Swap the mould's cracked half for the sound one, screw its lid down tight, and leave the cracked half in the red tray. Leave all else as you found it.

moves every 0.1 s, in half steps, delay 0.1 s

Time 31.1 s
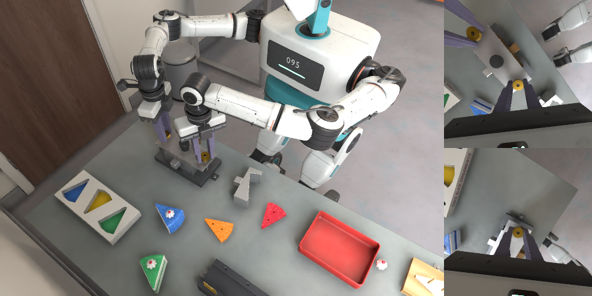C551 R448688417500600500515500599029e449635490 L481688394500600500586500552029e552633373

R499500497500382500500 L503500499498382499500
R499500497500384500500 L503500499501382498500
R499500497498384499500 L503500499501382498500
R499500497498382499500e500496500 L503500499500384500500
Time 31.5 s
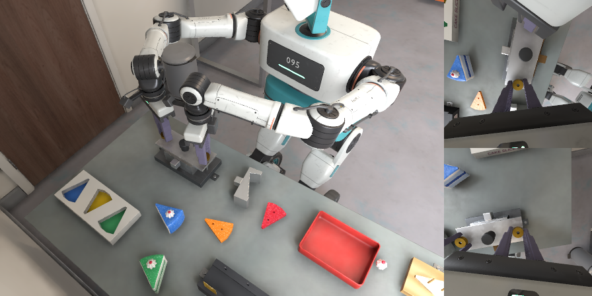C551 R448688417500600501432500574029e449637490 L480688394500600500512500599029e552632374

R499500497498382499500 L502500501500384500500
R499500497498382499500 L502500501501382498500
R501500498498382499500 L502500501501382498500
R502500497498384499500 L502500501501384498500
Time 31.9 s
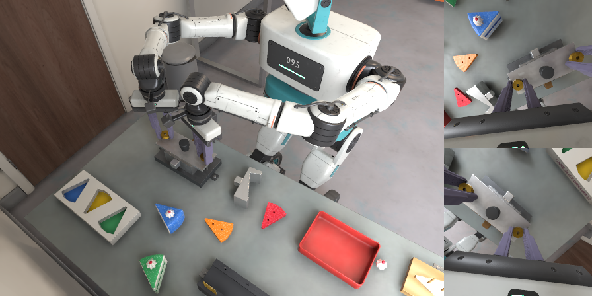C551 R448688417500600500400500492029e449637490 L480688394499600500430500572028e553630374

R502500497498384499500 L502500501500384500500
R502500497499382497500 L502500501500382500500
R502500497501382498500 L502500501500382500500
R502500497500390500510 L502500501500390500510
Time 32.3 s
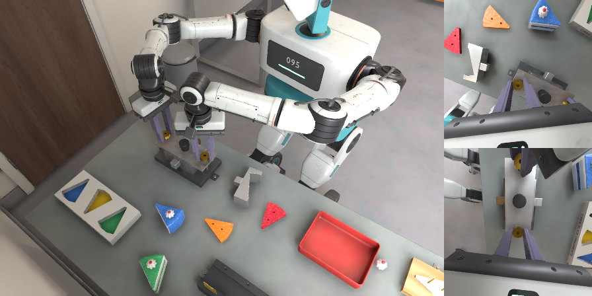C551 R448688417500600500444500417029e449638490 L481688394500600499401500490028e553629374

R501500498500426500507 L502500501502426501508
R503500499501474498500 L501500503502476501500
R503500499501538498500 L502500501500540500500
R500500500500592500500 L500500500500592500500
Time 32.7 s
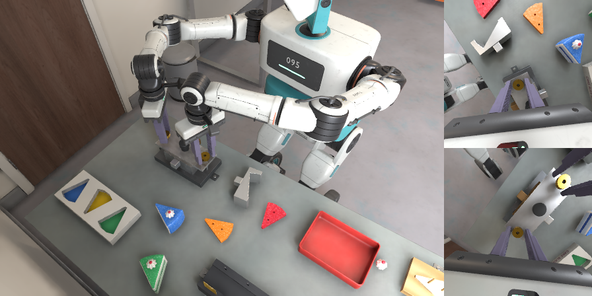C551 R448687416500600500495500400036e449639489 L481688394500600500420500440038e553627374

R500500500500614500500 L498500499500614500500
R500500500500618500500 L498500499500616500500
R500500500500618500500e501490503 L500500500500616500500
R500500500500616500500 L500500500500618500500
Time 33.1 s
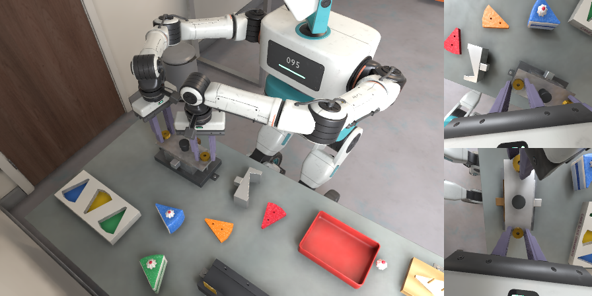C551 R448688416500600500425500433036e449638489 L481688394500600500401500514036e553629374

R500498500500616500500 L500500500500618500500
R500500500500618500500 L500500500500616500500
R500500500500618500500 L500500500500616500500
R500500500500616500500 L500500500500618500500
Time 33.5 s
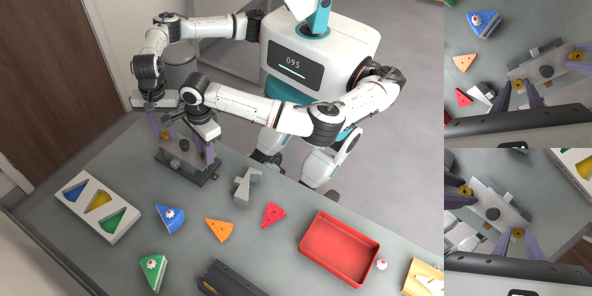C551 R448687416500600500401500517036e449637490 L481688394500600500449500586036e552631374

R500500500502616501500 L500500500500618500500
R500500500502610501464 L500500500500610500463
R500500500500574500500 L500500500502572501500
R500500500500526500500
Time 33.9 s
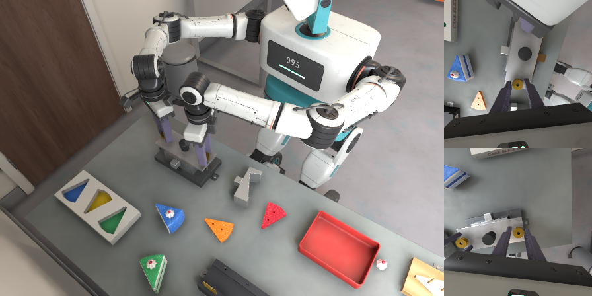C551 R448687416500600500450500586036e449636490 L481688394500600500534500594036e552633374

R500500500500460500500 L500500500500462500500
R500500500500408500500 L500500500500408500500
R501500498498386499500 L500500500500386500500
R501500498498382499500e500498504 L500500500500382500500
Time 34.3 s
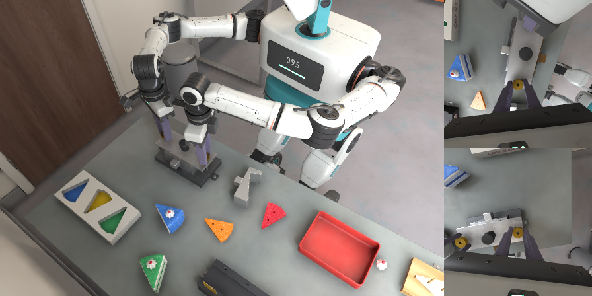C551 R448687417500600501432499574029e449637490 L481688394500600500513500599029e552632373

R501500498498382499500 L500500500500382500500
R501500498498382499500 L500500500500382500500e503484502
R501498498498382499500 L500500500500382500500
R501498498498384499500 L500498500500384500500
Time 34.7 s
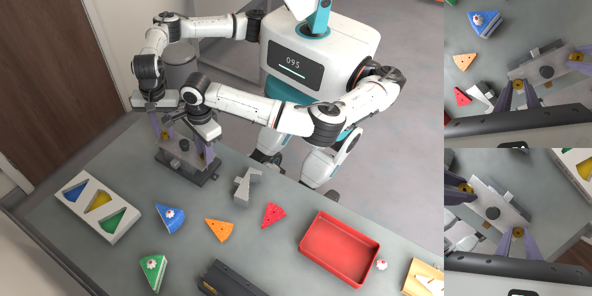C551 R448687417500600500400500492029e449637490 L481688394500600500430500571029e553630374

R501498498500384500500 L500498500500384500500
R501498498500382500500 L500498500500384500500
R501498498501382498500 L500498500500382500500
R501498498501390498500 L500498500501390498500
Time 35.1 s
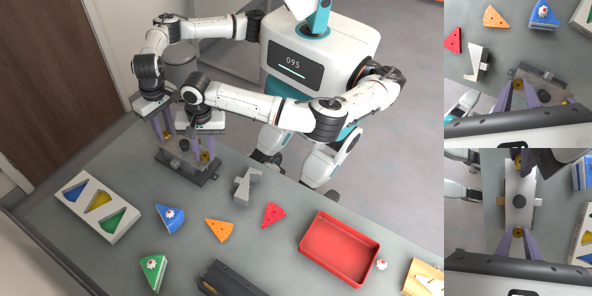C551 R448687417500600500444500417029e449638490 L481687394500600500400500490029e553628374

R501498498500428500500 L501498498500428500500
R501498498498468499500 L501498498500466500500
R501498498498488499500
hold
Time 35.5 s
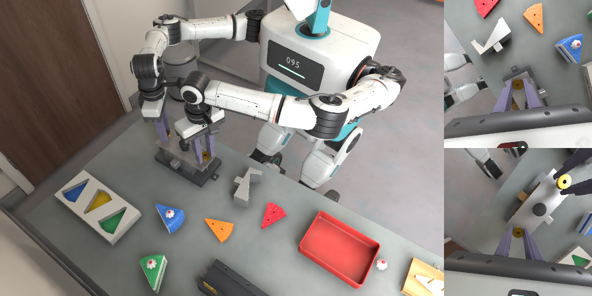C551 R448687417500600500497500400029e449638489 L481687394500600500422500438029e553626375

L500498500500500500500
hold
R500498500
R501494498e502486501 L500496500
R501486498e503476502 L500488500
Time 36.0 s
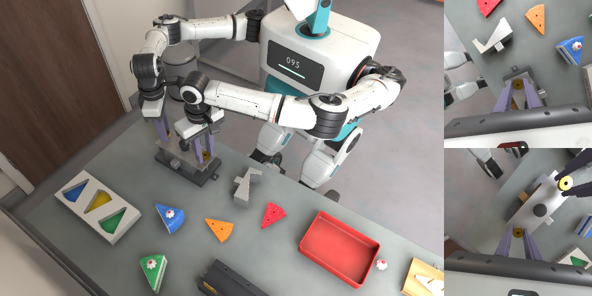C551 R448687417500600500498500400029e449638489 L481687394500600500422500437029e553626375

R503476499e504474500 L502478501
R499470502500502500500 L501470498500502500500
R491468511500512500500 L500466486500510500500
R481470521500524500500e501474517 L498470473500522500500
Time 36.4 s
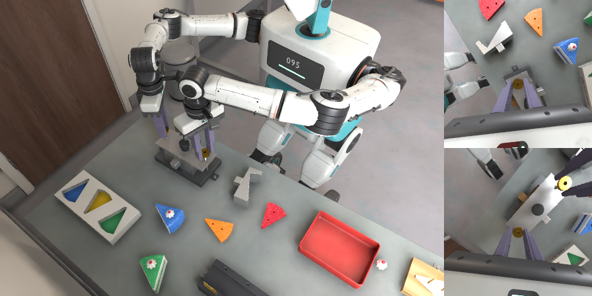C551 R448681417500600500497500400030e450633489 L481681393500600500421500438030e553624376

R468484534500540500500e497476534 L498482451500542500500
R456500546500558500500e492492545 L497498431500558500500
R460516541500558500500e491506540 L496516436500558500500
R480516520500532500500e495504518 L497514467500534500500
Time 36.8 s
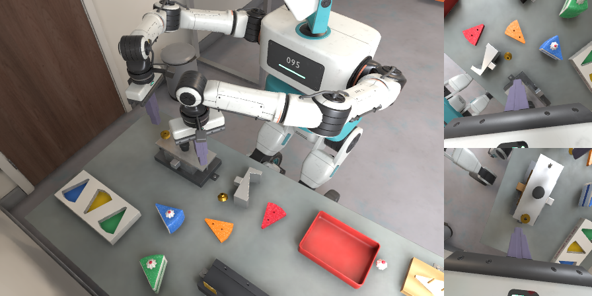C551 R440679425500600499462500407000e449630496 L480679382500600500405500468000e554624375

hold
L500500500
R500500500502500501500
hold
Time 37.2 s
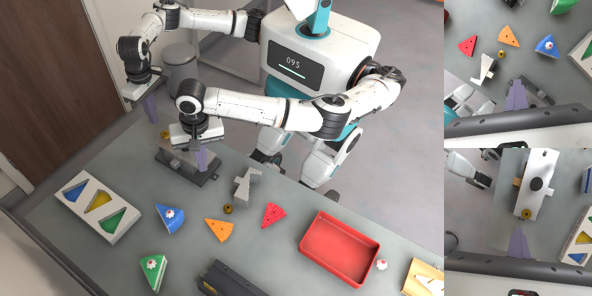C551 R439680426500600499455500411000e448630499 L480680379500600500403500478000e554626374

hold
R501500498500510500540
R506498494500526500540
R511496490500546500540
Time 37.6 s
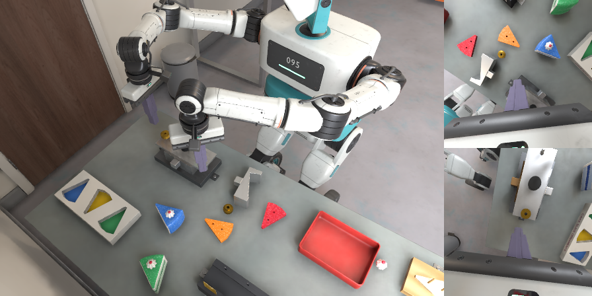C551 R439681426500600500449500414000e448630498 L480680379500600500403500478000e554626374

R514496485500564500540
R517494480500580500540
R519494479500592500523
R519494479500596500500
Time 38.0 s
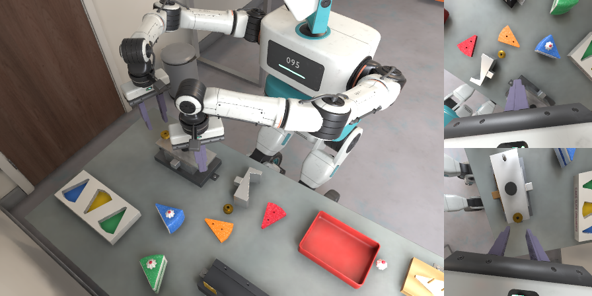C551 R442679422500600500413500451049e449629496 L480680379500600500403500478000e554626374

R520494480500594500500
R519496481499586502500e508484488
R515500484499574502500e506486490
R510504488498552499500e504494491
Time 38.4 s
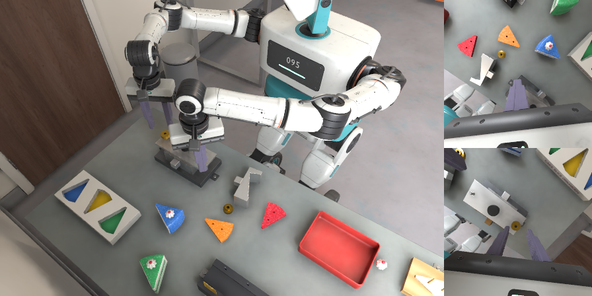C551 R446678418499600500402499518049e451626492 L480680379500600500403500478000e554626374

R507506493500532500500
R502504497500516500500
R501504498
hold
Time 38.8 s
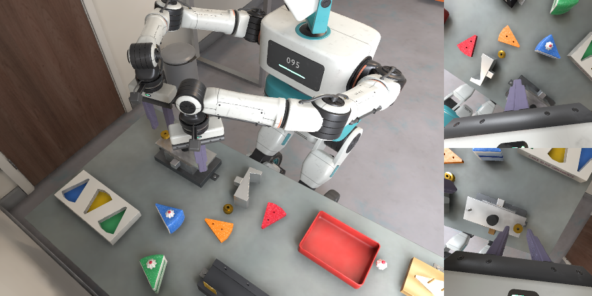C551 R448679417500600500408500538049e452625490 L480680379500600500403500478000e554626374

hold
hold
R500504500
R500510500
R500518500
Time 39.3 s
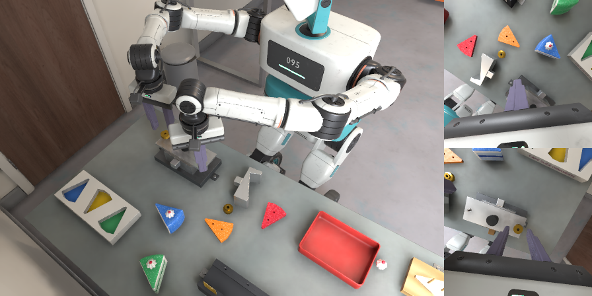C551 R448680416500600500408500538049e451626490 L480680379500600500403500478000e554626374

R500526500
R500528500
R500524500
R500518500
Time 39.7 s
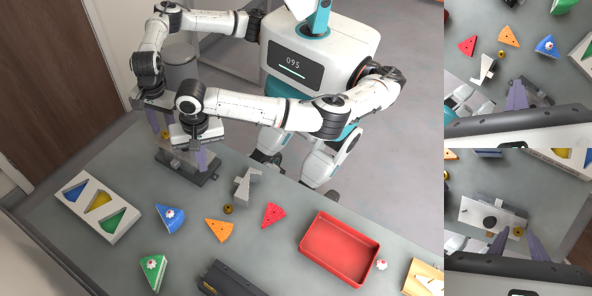C551 R448686416500600500408500538049e451628491 L480680379500600500403500478000e554626374

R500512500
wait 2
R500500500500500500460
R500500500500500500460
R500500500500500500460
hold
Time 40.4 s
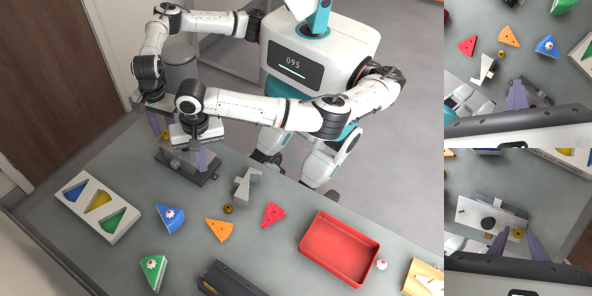C551 R448688416500600500408500538049e450629491 L480680379500600500403500478000e554626374

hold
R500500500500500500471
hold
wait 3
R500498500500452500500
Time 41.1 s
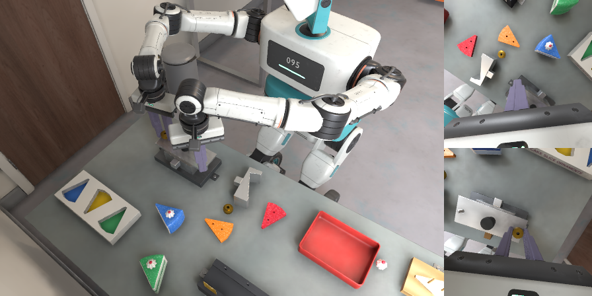C551 R448688417500600500408500538028e450629491 L480680379500600500403500478000e554626374

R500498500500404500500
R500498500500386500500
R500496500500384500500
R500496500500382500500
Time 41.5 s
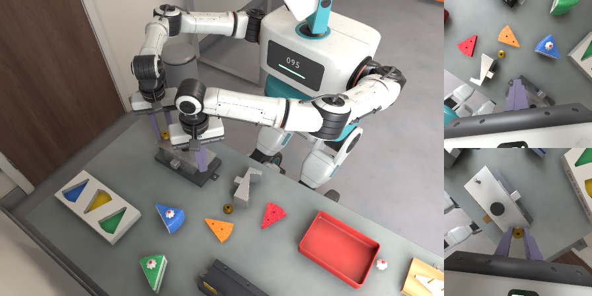C551 R448688416500600500404500472030e450631491 L480680379500600500403500478000e554626374

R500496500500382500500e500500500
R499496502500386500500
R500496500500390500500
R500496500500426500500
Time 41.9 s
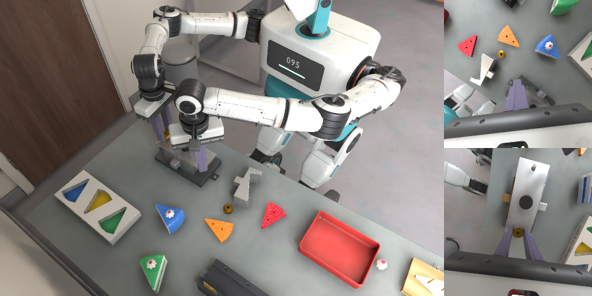C551 R448687417500600500460500409029e450632491 L480680379500600500403500478000e554626374

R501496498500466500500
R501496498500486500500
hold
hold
